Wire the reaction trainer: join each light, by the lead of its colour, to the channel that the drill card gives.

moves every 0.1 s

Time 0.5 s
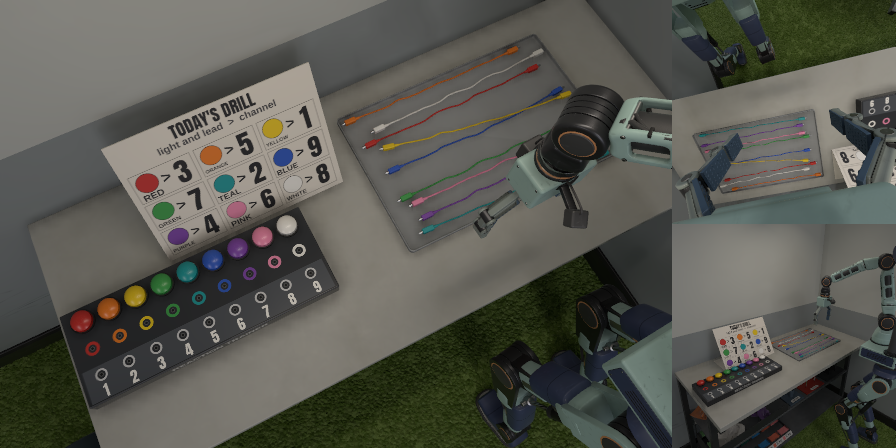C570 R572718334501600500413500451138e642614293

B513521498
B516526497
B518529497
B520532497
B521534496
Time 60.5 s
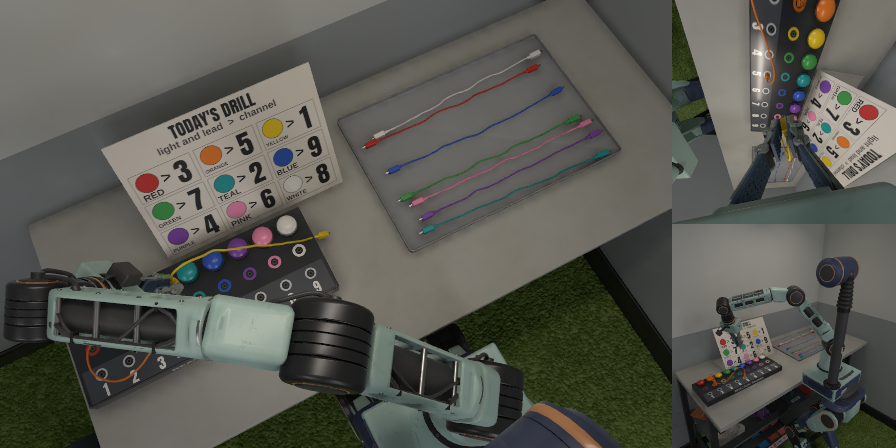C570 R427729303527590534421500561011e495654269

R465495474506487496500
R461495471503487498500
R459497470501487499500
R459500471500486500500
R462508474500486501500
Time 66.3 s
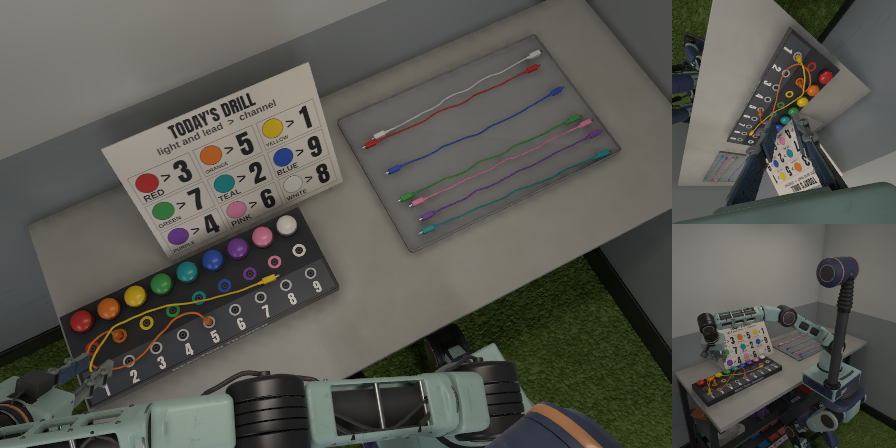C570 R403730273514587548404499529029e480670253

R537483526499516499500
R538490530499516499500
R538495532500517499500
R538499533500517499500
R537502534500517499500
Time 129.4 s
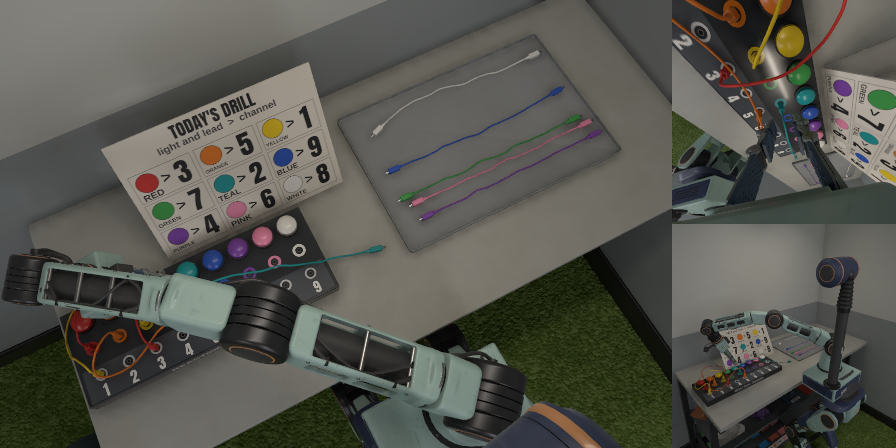C570 R419758310542589517463500593029e474686283

R500450500497487507500e524456501
R502449500496485508500
R503449501495484508500
R503449499495484508500
R505457501495485507500
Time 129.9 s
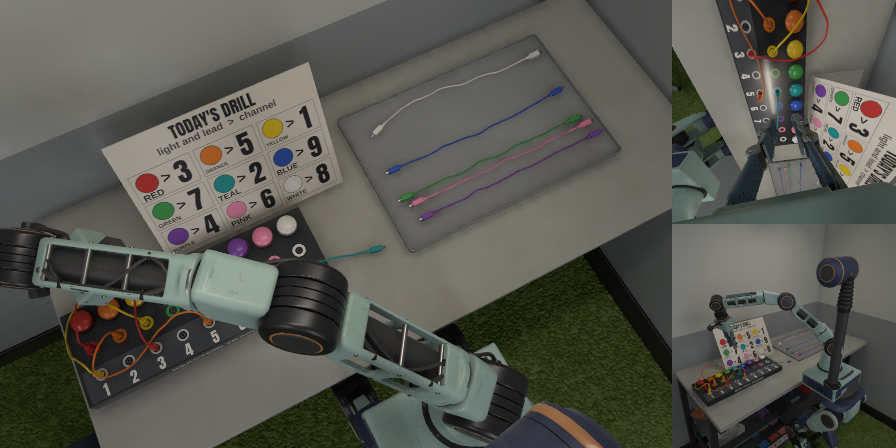C570 R420730310523595519438499578029e489663283

R509469503495484506500
R514483505494484505500
R519497506494484505500
R522506507494483505500
R523509508494483504500
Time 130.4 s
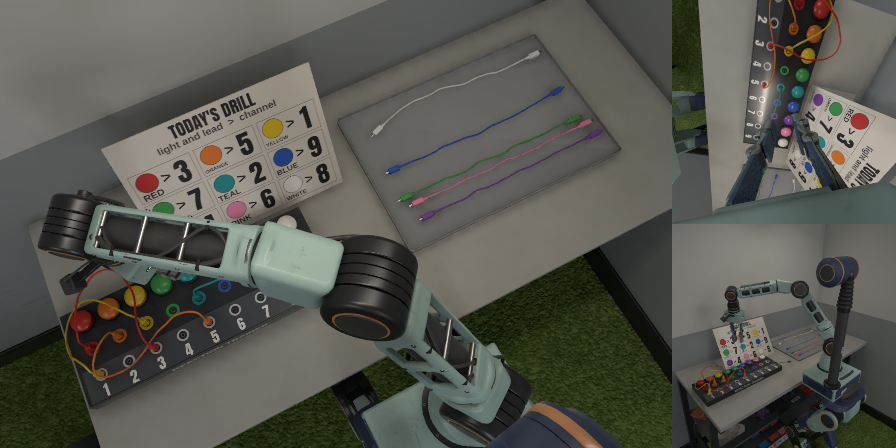C570 R430726314508599513416500555029e508648285

R523510509494484503500
R524511508494483503500
R524510508494483503500
R525510508493483503500
R524511509493484502500
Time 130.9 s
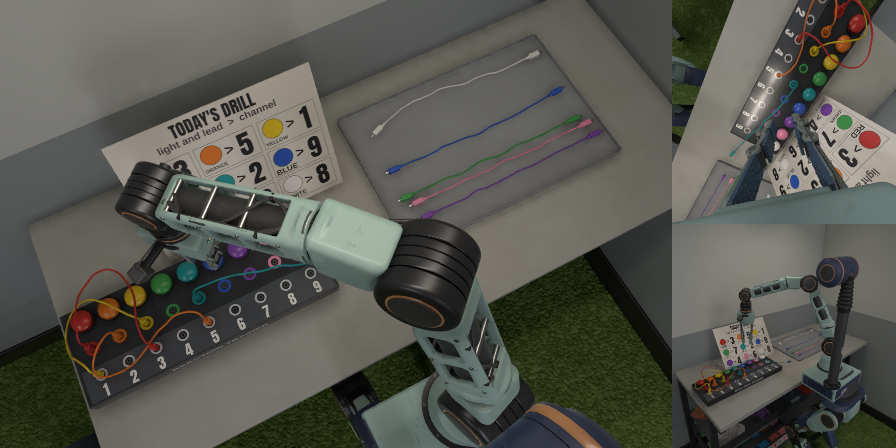C570 R443732319500600502403499525029e522641287

R524511509493483501500
R524511508493483500500
R525511508493483500500
R525511508493483500500e511502513
R524511509493483500500
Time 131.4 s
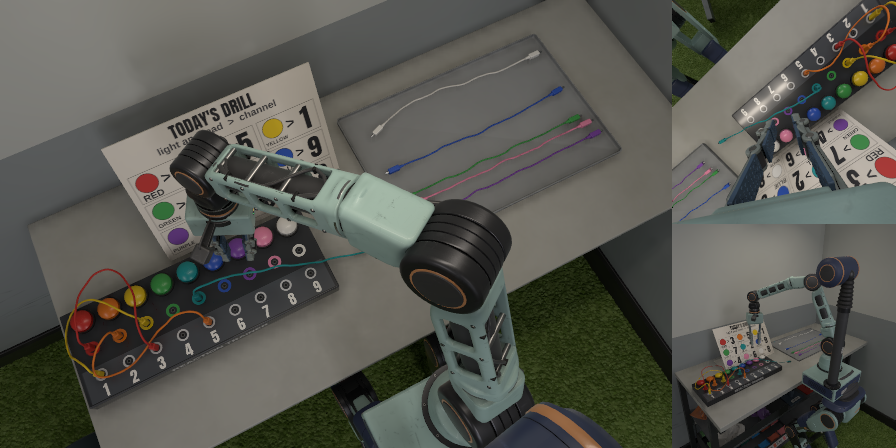C570 R457738323501599488400500493029e530641291

R524511509493483499500
R525511508493483498500
R525512508493483498500
R525511509494483497500
R525511509494483497500
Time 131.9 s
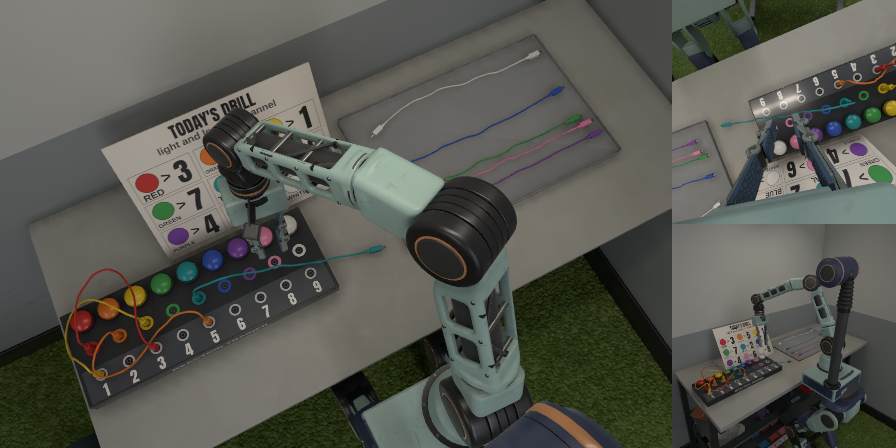C570 R470744328510597477408500461029e532643299

R525511508494483497500
R525511508494483496500
R525511509494483495500
R523512508494483495500
R522512507495483495500
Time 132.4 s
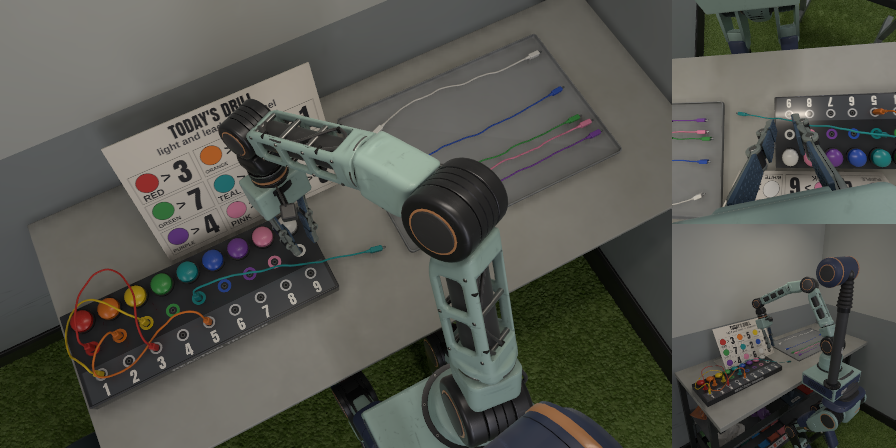C570 R484750333526592471425500433029e532648307

R519512506496483495500
R516513505496483494500
R514514505496483494500
R512514504496484494500
R512514504496483494500
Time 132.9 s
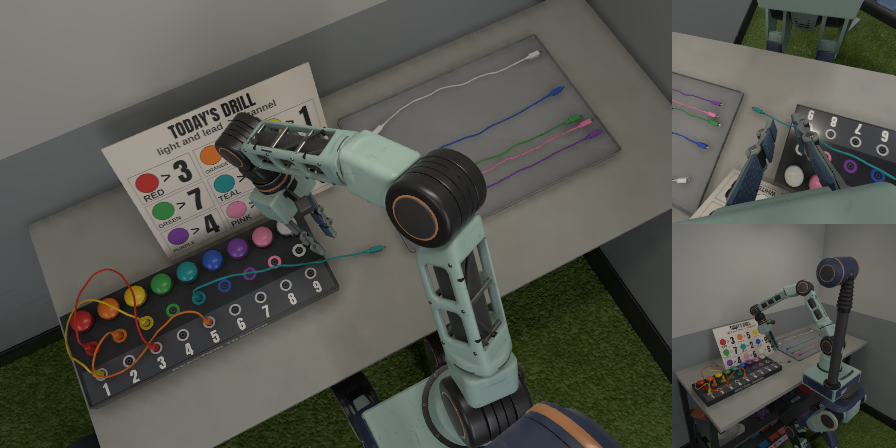C570 R492757336544586475450500413029e528654313

R512514504497483493500e491511510
R512514504498483493500
R512514504498483493500
R512513504498483493500
R513514504499483493500
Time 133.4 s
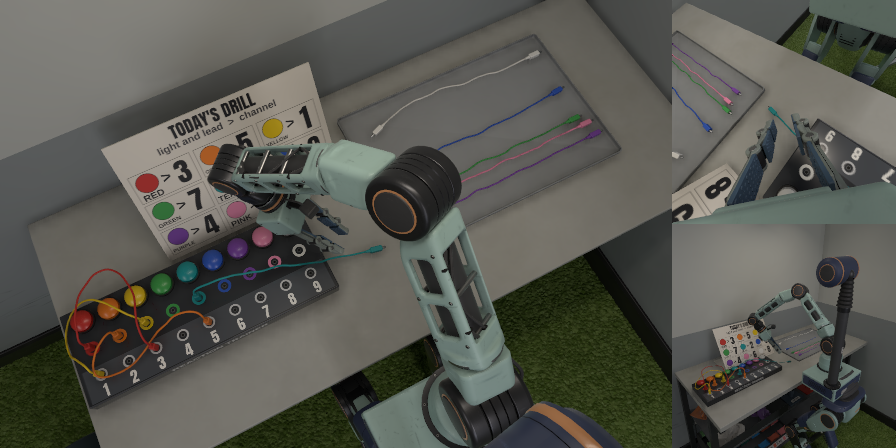C570 R498765339561578488481500402029e522659317

R512514504500483494500
R512516504499484494500
R511517504500487494500
R510519504501490495500
R508517502500493497500
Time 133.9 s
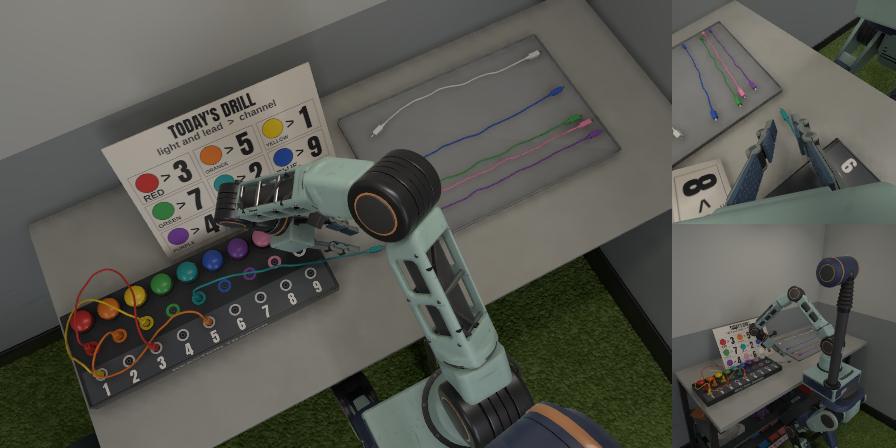C570 R505774341570571504506500400029e517663318

R505513501
R503509500
hold
hold
hold
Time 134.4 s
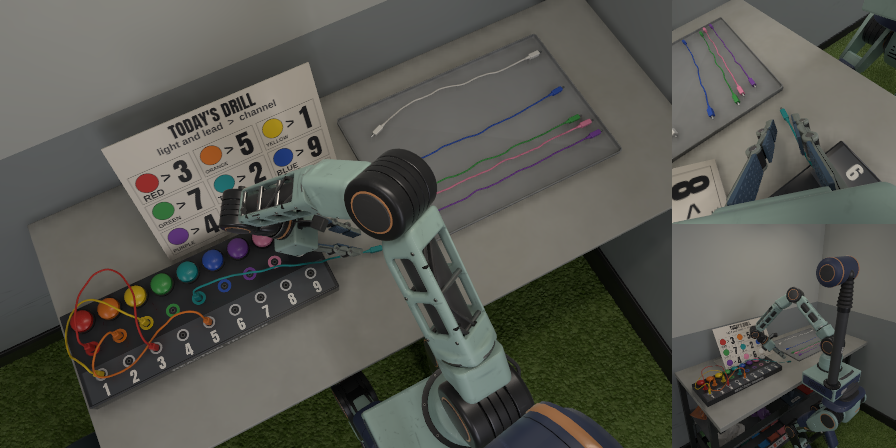C570 R506777341571571505507500400029e516665319

R506505500500496500500
R513510500500493500500
R519515499500490500500e506497501
R521519499500488500500e506498501
R516518500500491500500e502501502
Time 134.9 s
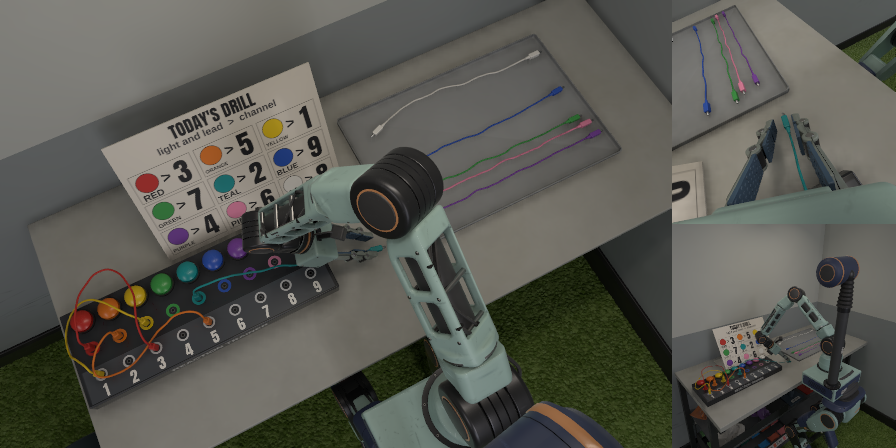C570 R514785341569571516524500403029e518664320

R508513500500496500500e500503503
R504509500
R502507501
hold
hold
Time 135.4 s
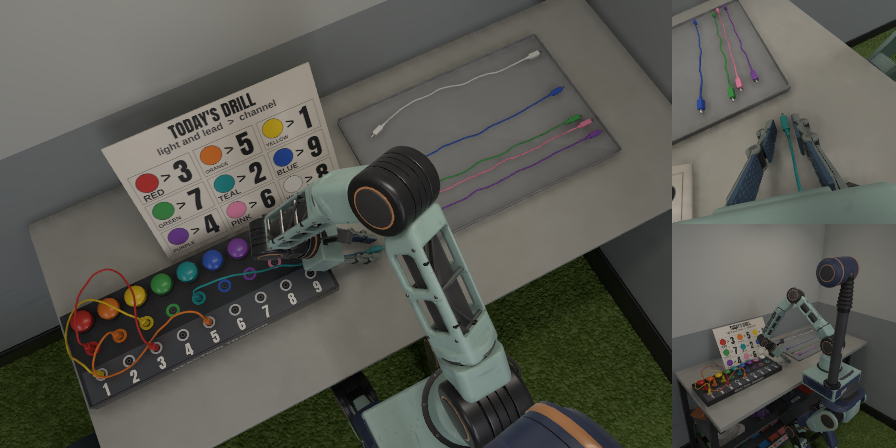C570 R516789341568571518525500403029e517666321

R500500499500500500480
hold
hold
hold
hold
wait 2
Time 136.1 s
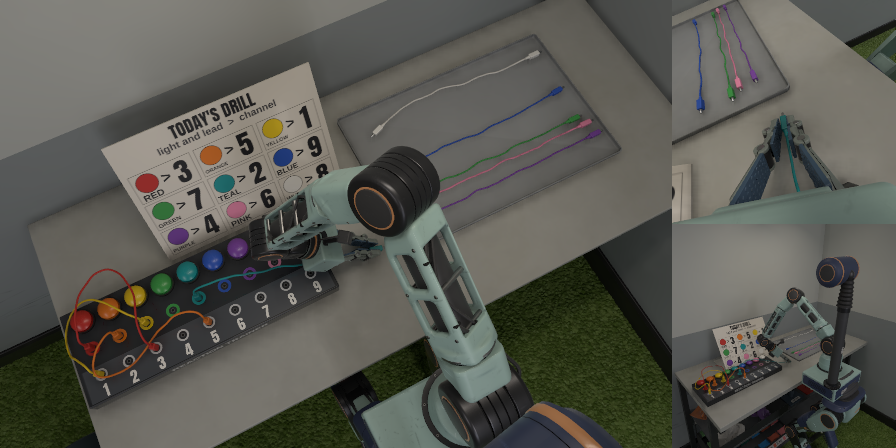C570 R516789341568571518525500403011e517666321

R500503500
R500505500
R500507500
R500507500
R501505500500500501500
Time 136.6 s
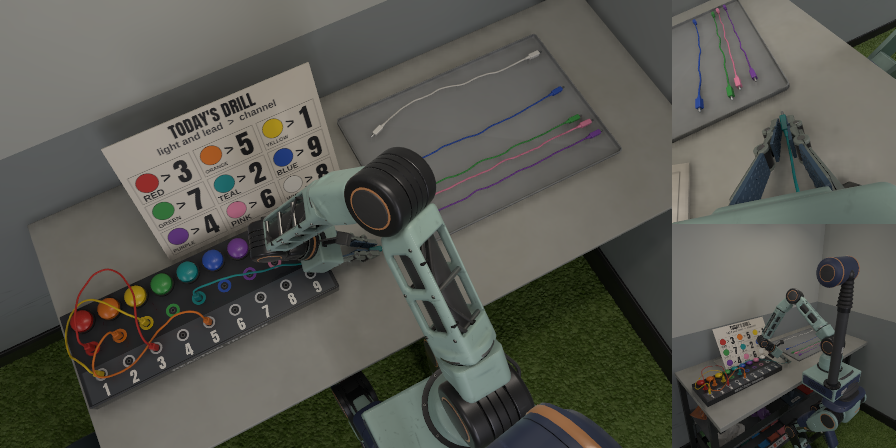C570 R516790341569570518525500403011e516668322

R501505500500500501494
R501505501500500501494
R501505501500500501494
hold
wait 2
R501502501
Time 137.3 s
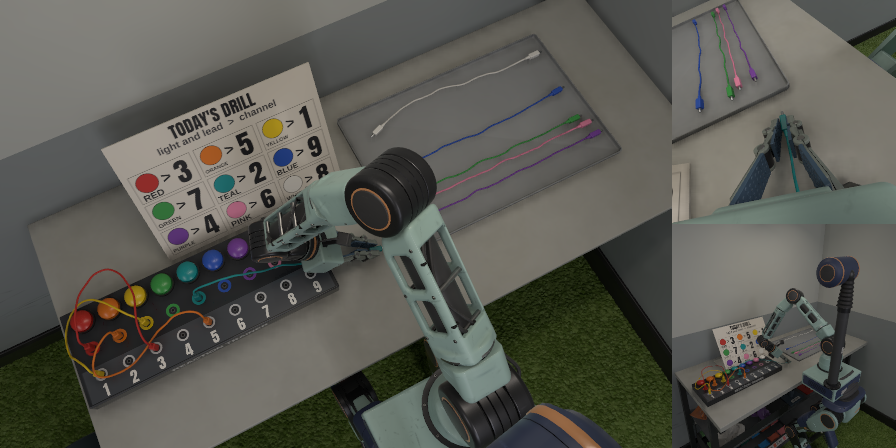C570 R516790341569570518525501403011e516667321

R500497500
R496487499499501501500
R491478497499503503500
R482472496499506505500
R473468494499509507500
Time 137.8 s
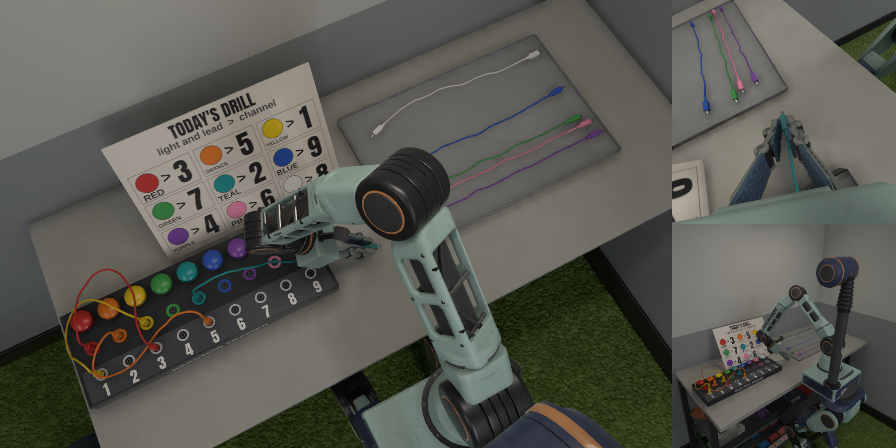C570 R511781340566574514521501402011e520661317

R465468491498512509500
R460468489498514511500
R459468490499514511500
R459468490500514511500e506491492
R459468489501514511500e506492493
